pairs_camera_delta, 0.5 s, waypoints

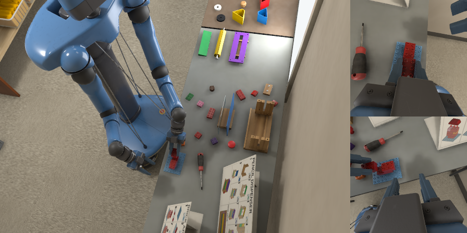R -131 273 1753, 72 50 48, -35 86 -37, 50. L -3 197 1816, -9 92 37, -95 -19 23, 30. Base. Camera 1779, -13 -44 -89

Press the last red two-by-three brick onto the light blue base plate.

R: position x=+0 y=+0 z=+0 | L: position x=+1 y=+3 z=+4 rotation rx=+0.0 ry=+0.1 rz=+0.2 grip=-30 | base forward=+0 left=+0 turn_left=+0.0
